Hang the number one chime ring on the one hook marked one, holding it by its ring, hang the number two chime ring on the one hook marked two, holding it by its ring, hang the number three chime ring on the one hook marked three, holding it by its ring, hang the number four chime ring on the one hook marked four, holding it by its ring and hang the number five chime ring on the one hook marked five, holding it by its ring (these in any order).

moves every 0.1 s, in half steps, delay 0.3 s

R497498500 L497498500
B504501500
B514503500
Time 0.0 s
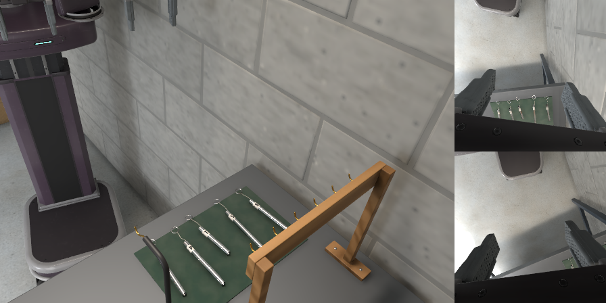C541 R390608470500600501592500538094e333516490 L457606486499600500593500538094e412513524

B528507500
B540510500
B550512500
B557513499
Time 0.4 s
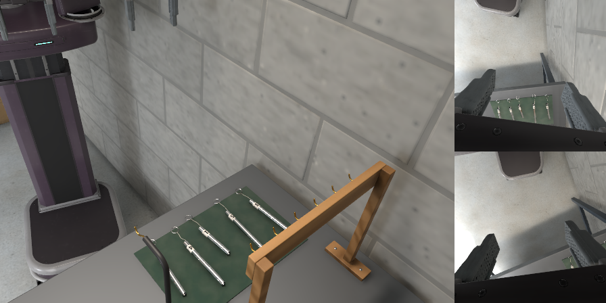C541 R391607468500600500592500538094e334516488 L458605485500600500593500538094e413513522

R500500500 B560514499
L497498502 B558514500
B554513500
B545511500
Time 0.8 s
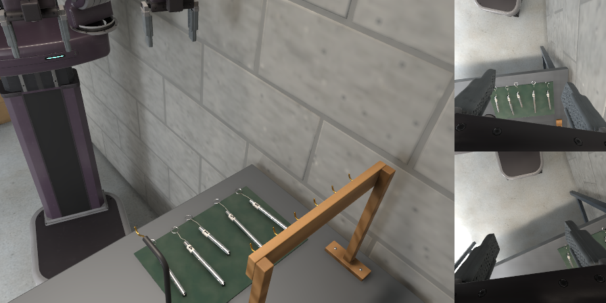C541 R405608447499600501593500538094e347516471 L473606464499600500593501538094e426513504

B534508500
B522505500
hold
hold
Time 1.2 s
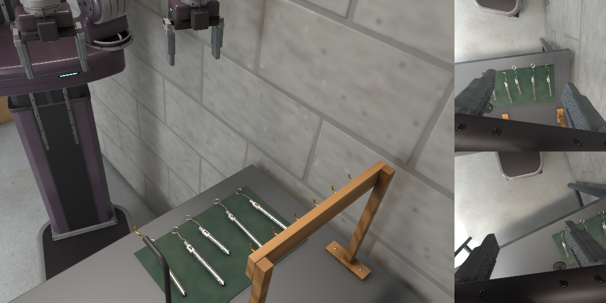C541 R418608429499600501592500538094e360516452 L486606446499600500593501538094e439513486

hold
hold
hold
hold
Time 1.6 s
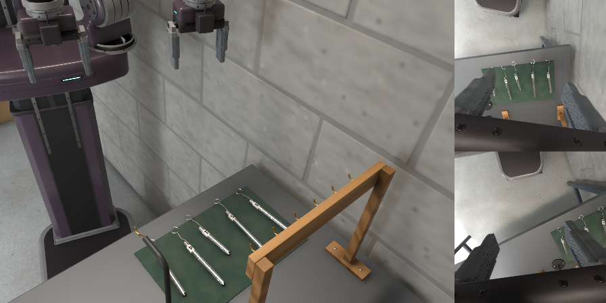C541 R420608427500600501592500538094e363516448 L487605444499600500593501538094e441513481

hold
hold
hold
L501508502499498498460
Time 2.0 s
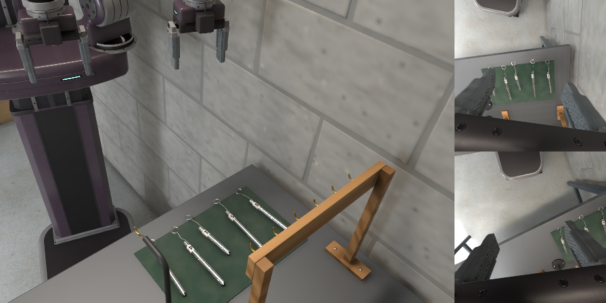C541 R420608427499600501592500538094e363516447 L488606444499600500593501538094e442513481

L507522500499494498460
L516544495500490500460
L525562494500488500474
L534586492499484498500
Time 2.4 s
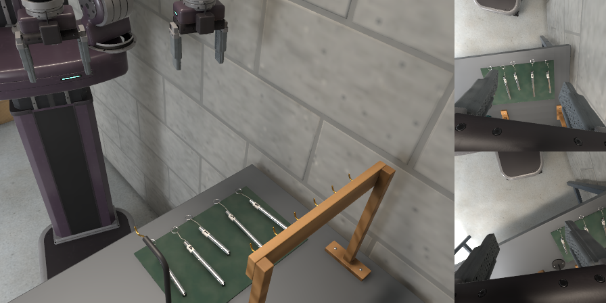C541 R420608427500600501592500538094e363516447 L488607444500600500592500539072e443513481

L541602492499480498500
L546612491499478498500
L547616490500478497500
L547616490500480497500
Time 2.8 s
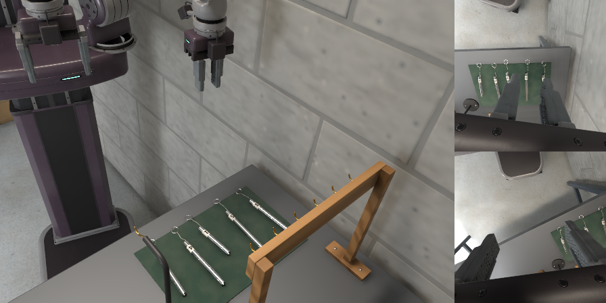C541 R420608427500600501592500538094e363516447 L493620442499600500589501547030e452517474

L546616491499480498500
L546618491498480497500
L544616492498482497500
L538616491498484497500
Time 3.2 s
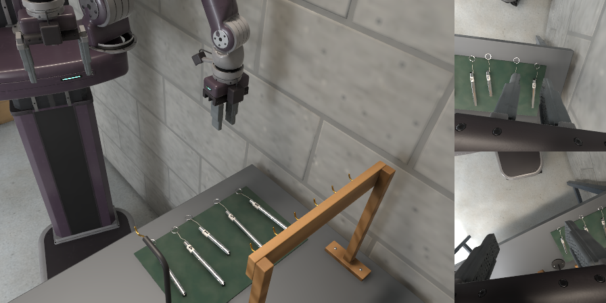C541 R420608427500600501592500538094e363516447 L505648439499600501579500561030e472530462

L531612495499484496500
L522596496500488497500
L513576498499494498500
L504552499
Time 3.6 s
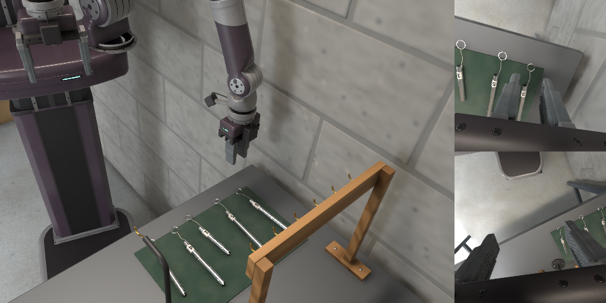C541 R420608427500600501592500538094e363516447 L514673437499600500570501571030e487551455

L500534500498498497500
L498514501
hold
hold
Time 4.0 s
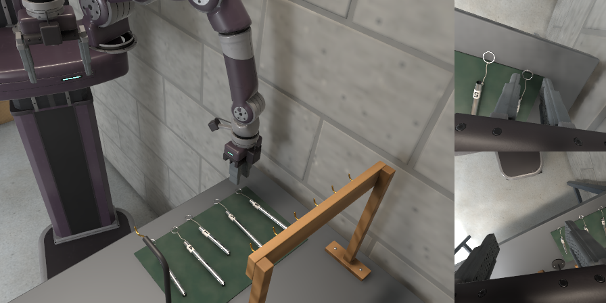C541 R420608427500600501592500538094e363516447 L517687437499600500567500574030e494566452

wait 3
L497496500
L497494500
hold
hold
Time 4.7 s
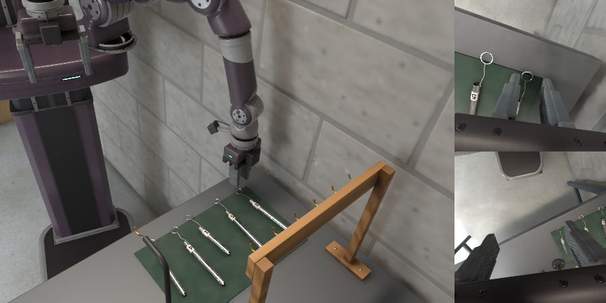C541 R420608427500600501592500538094e363516447 L517689437500600500567500574030e494568451

hold
L499512498500504500500
L499526496500508500500
L498532494500510500500
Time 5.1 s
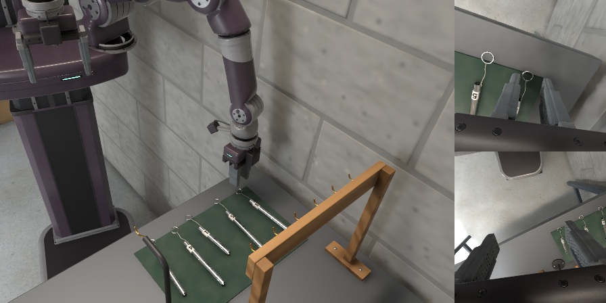C541 R420608427500600501592500538094e363516447 L517689437500600500567500574030e494567451

L499530496500510500500
L499526498
L497518500
L497510500
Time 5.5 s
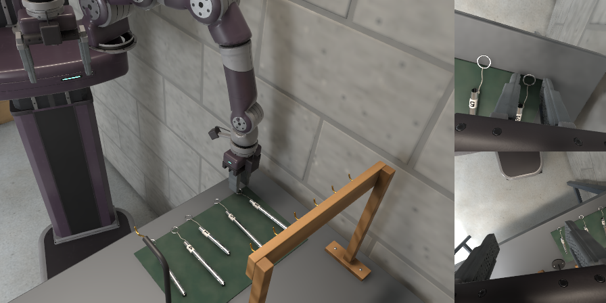C541 R420608427500600501592500538094e363516447 L517693436500600500570500571030e495572450

L497506502
L498502501
hold
hold
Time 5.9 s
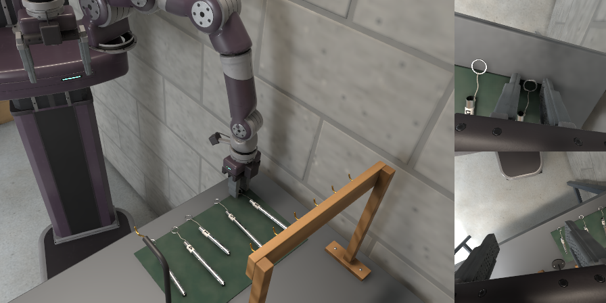C541 R420608427500600501592500538094e363516447 L517698435500600500572500569030e496577449

L498502501500500500485
hold
hold
hold
L496494501498500497500
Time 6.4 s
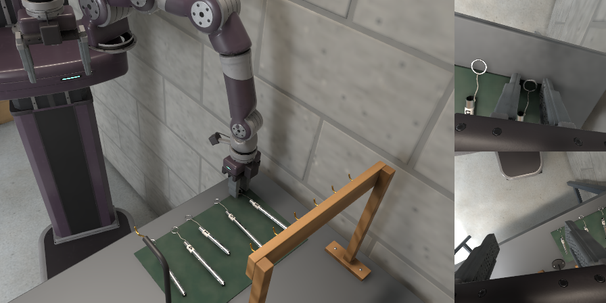C541 R420608427500600501592500538094e363516447 L517698435500600500572500569030e496577449

L497482500497500492500
L502464493487502480500
L509448486476502461500
L517432480468504447500
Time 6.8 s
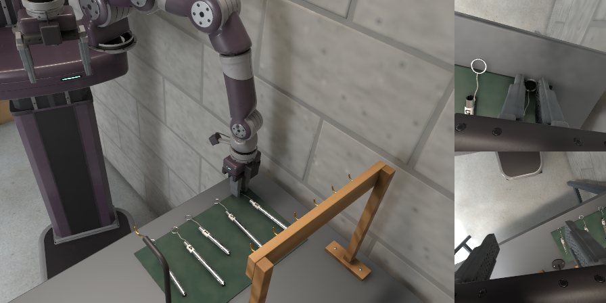C541 R420608427500600501592500538094e363516447 L518698435500600500572500569019e496576449

L525414474465510439500
L532408466473524440500
L542412459492540446500
L555424450512556446500
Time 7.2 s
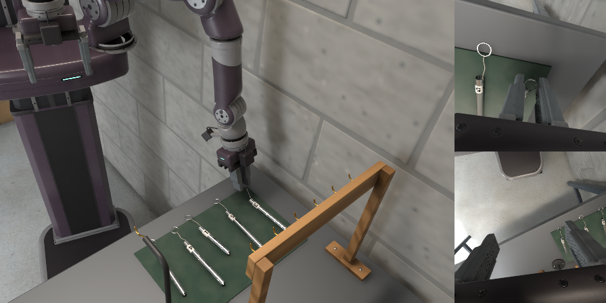C541 R420608427499600501592500538094e363516447 L520688432525595484572492569019e492566451

L566438441531570445500
L569444439543576441500
L565444440548574437500
L551438445548570434500
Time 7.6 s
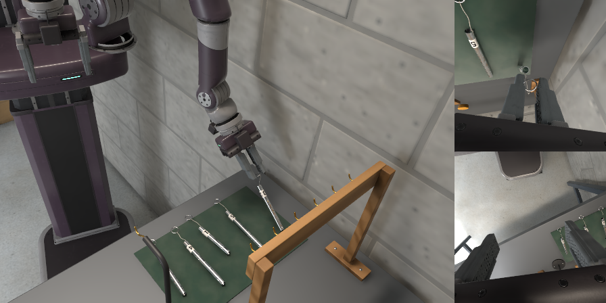C541 R420608427499600501592500538094e363516447 L529670424553577464581466548019e487559452

Re500502500 L535428449552570432500e496482491
L516418448553568431500
L497416442555566430500
L486416431557566426500
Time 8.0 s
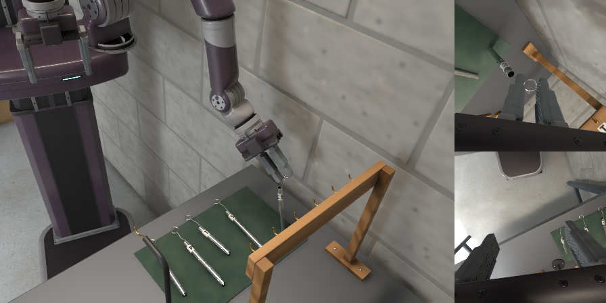C541 R420608427499600501592500538094e363516447 L543659411563564456565426486019e487557451

L479426418556564424500
L477436415552558426500
L478448424549550431500
L483462443538538444500
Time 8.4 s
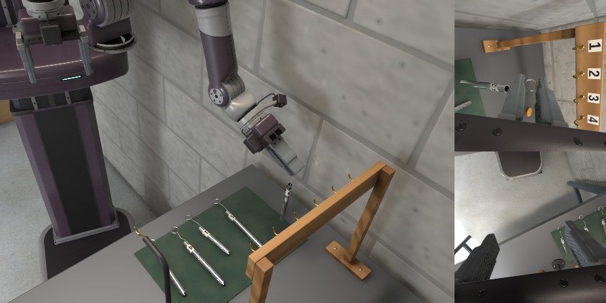C541 R420608427499600501592500538094e363516447 L543642398568549445502424435019e482551448

L485474464524526462500
L490484480513514480500
L495492494506506491500
hold
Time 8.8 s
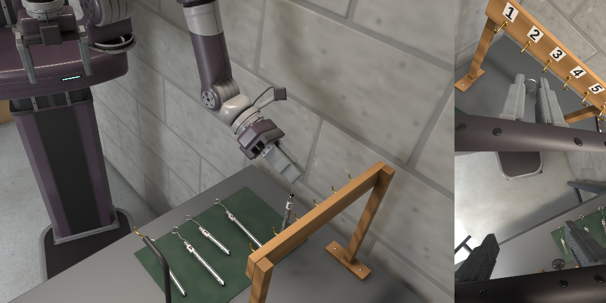C541 R420608427499600501592500538094e363516447 L540632383567537436450459424019e477550444

hold
hold
hold
hold
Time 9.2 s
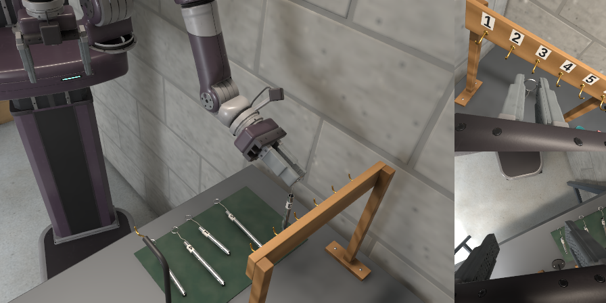C541 R420608427500600501592500538094e363516447 L539629379566533432438473426019e477550443

L495498504
hold
hold
hold
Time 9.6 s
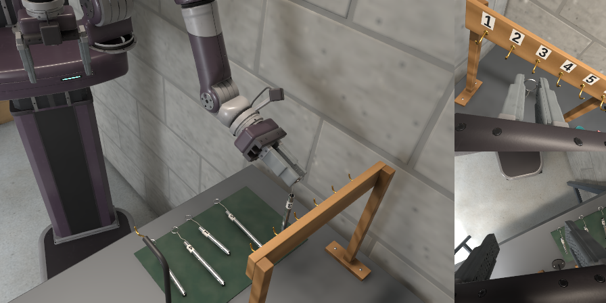C541 R420608427500600501592500538094e363516447 L539629379566534432438473426019e477550443

hold
hold
hold
L498498497
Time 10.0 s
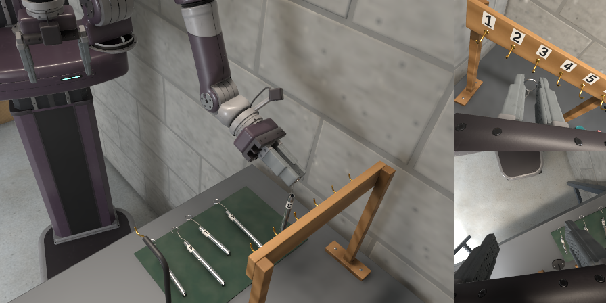C541 R420608427500600501592500538094e363516447 L538629380566534432438473426019e477550443

L502498493
L508500487
L511502482
L513504478
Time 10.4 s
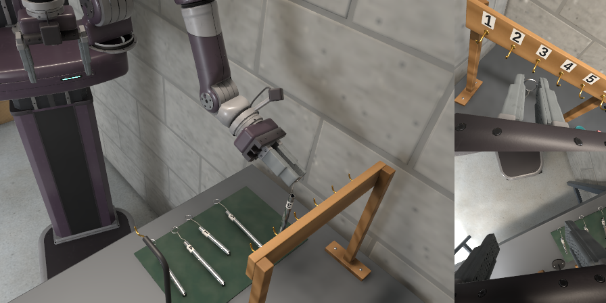C541 R420608427500600501592500538094e363516447 L538629379566534432438473426019e477550443

L513506478
L515506479
L511506482
L511506484
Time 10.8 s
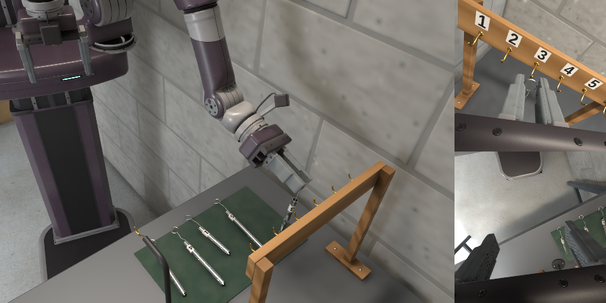C541 R420608427500600501592500538094e363516447 L541631375566534432438473426019e478553441

L509510486
L507512490
L502508493
L499508498
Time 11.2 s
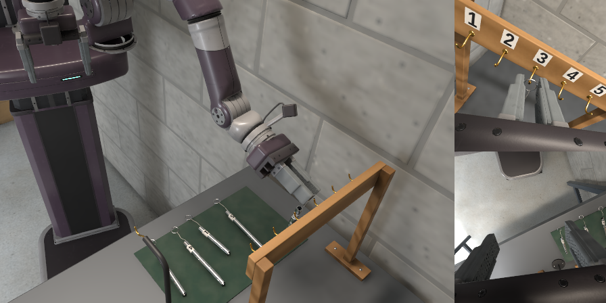C541 R420608427500600501592500538094e363516447 L544632371566534432438473426019e479557439

L499504498
L498500501
hold
L497498502
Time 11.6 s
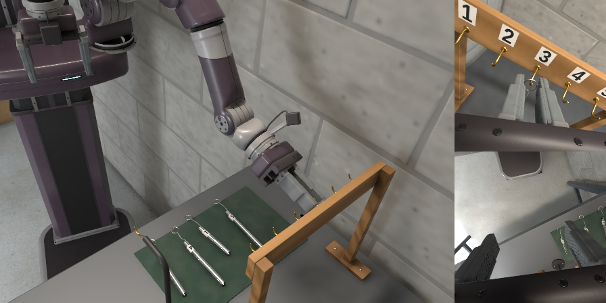C541 R420608427500600501592500538094e363516447 L546635369566534432438473426019e480561438

hold
hold
hold
hold
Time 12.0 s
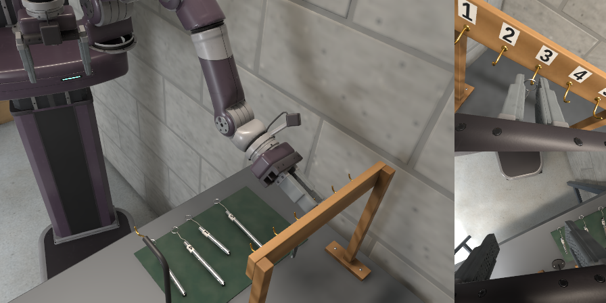C541 R420608427500600501592500538094e363516447 L546636369566534432438473426019e480561438

hold
hold
hold
hold
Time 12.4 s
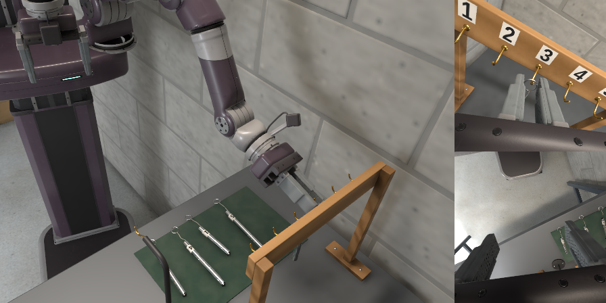C541 R420608427500600501592500538094e363516447 L546636369566534432438473426019e480561438

L497496502500500500511
hold
hold
L497498500
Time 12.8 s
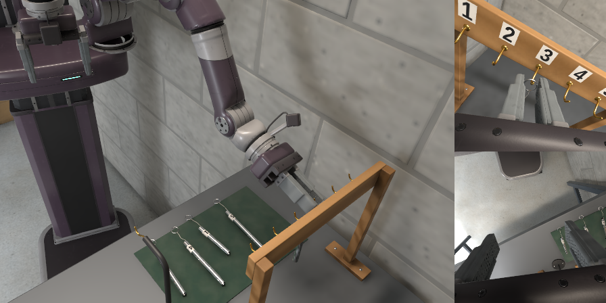C541 R420608427500600501592500538094e363516447 L546636369566534432438473426019e480561438

L495498504
L490496510
L483494518498498504500
L472494526491494512500
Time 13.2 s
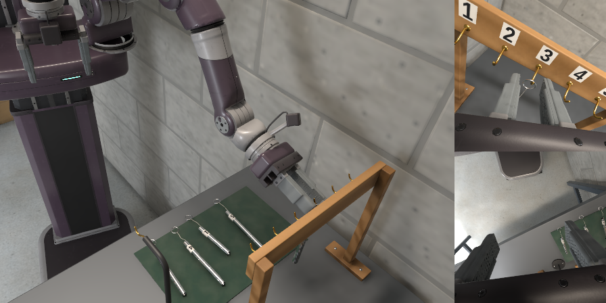C541 R420608427500600501592500538094e363516447 L546636369566534432438473426030e480561438

L461500534480488527500
L450508540466480545500
L440518540456472562500
L433528537448462578500
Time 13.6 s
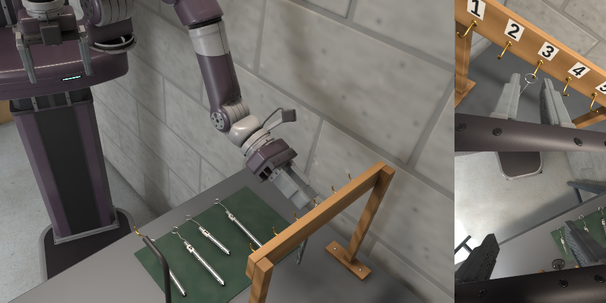C541 R420608427499600501592500538094e363516447 L543636372565535433441468426030e479558439

L431538534445456588500
L427548529445452590500
L425552526448450591500
L426554525453446587500
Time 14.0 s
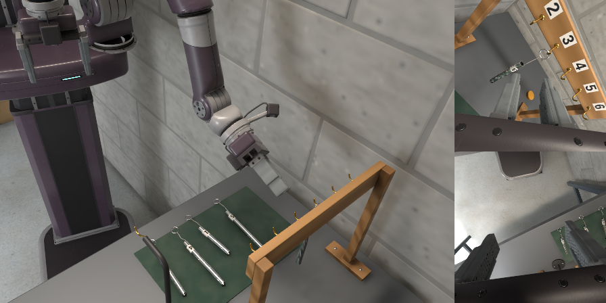C541 R420608427499600501592500538094e363516447 L531639381562543434479429433030e476553441

L423554524455442588500
L423554524459438585500
L422554526463434585500
L425554526466432582500
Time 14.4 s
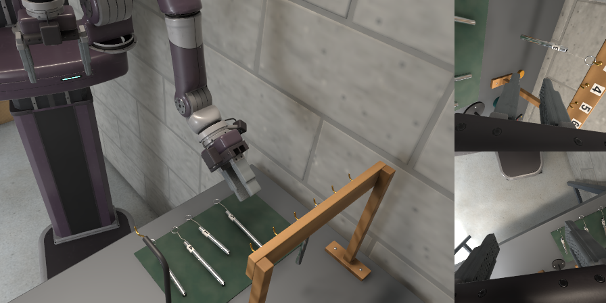C541 R420608427499600501592500538094e363516447 L516651387553557437552420470030e472552440

L426554525471432579500
Re500502500 L425554526478432574500e488516474
L426554525490442564500
L428556524510456554500
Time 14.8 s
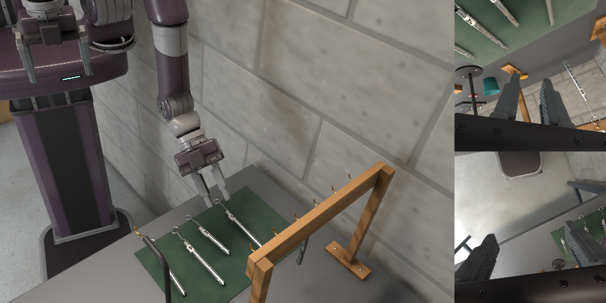C541 R420608427499600501592500538094e363516447 L501662392542570443591465524030e469554436

L435558520532476546500
L444558519550492540500
L456554515556502536500
L471546511551506529500
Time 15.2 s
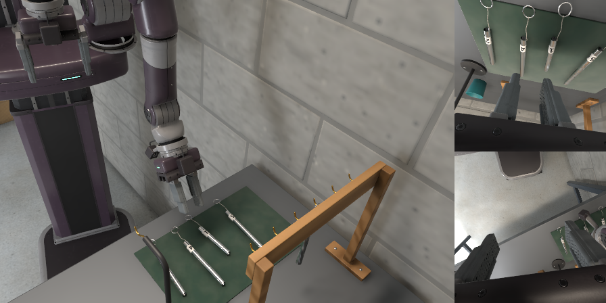C541 R420608427500600501592500538094e363517447 L486675397528584455577508563030e465558431

L483536508538506521500
L491524504521502512500
L496514501508500504500
L498504501
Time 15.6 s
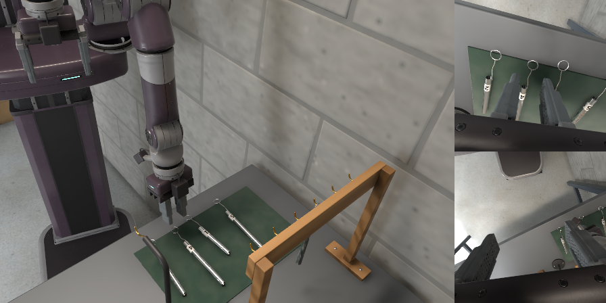C541 R420608427500600501592500538094e363517447 L477687401505599490574503568030e464564425

hold
L498498501500500500500
hold
hold
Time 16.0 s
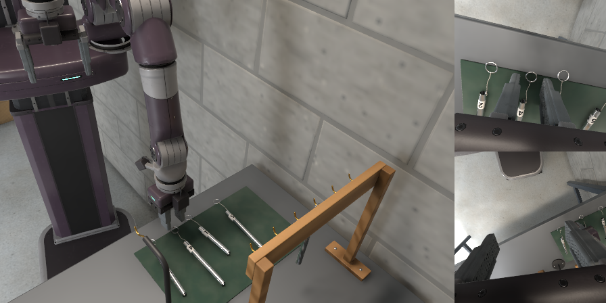C541 R420608427500600501592500538094e363517447 L476690401500600500574500567030e465568423

hold
hold
L500498500
hold
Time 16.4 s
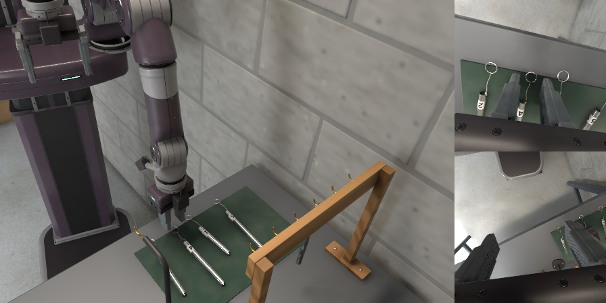C541 R420608427500600501592500538094e363517447 L476690401500600500574500567030e465568423

hold
hold
hold
L500508503
